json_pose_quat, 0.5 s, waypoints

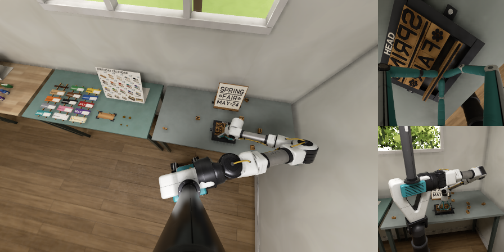R 278 -401 15, 2 7 -100, -91 41 1, 13, tips 0 -14 167, 10 7 166, -10 7 166. Base. Camera 29 -25 1122, 36 -8 -93, -24 -97 -1
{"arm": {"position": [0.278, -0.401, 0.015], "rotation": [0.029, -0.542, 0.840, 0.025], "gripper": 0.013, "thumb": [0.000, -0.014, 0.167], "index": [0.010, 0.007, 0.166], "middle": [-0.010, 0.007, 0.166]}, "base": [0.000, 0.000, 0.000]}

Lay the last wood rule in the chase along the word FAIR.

{"arm": {"position": [0.276, -0.406, 0.006], "rotation": [0.013, -0.542, 0.840, 0.014], "gripper": 0.000, "thumb": [0.000, -0.010, 0.165], "index": [0.009, 0.004, 0.165], "middle": [-0.008, 0.004, 0.165]}}
